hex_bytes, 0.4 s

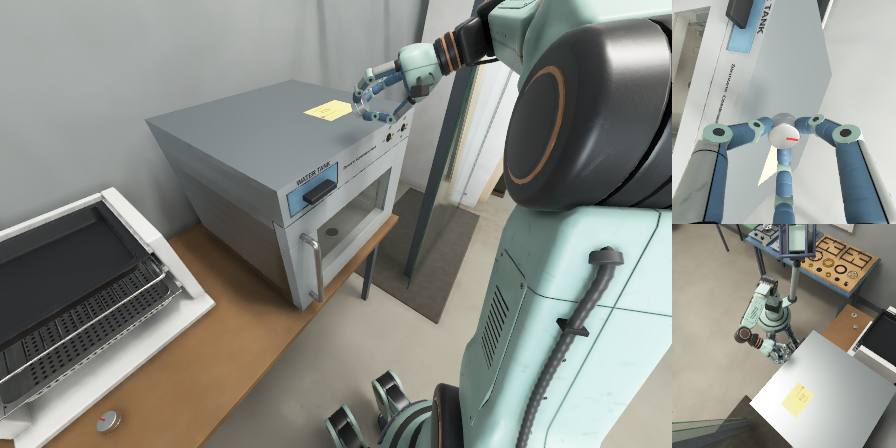R 60 159 526, -80 55 23, -38 -77 51, 29, tips 0 -22 145, 19 11 145, -20 12 145. Base. Head -32 44. Camera 672, 0 70 72, 100 0 0

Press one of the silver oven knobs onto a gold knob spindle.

40E69F59F5B47967F4E5E800800800800800800800800800800800800800800
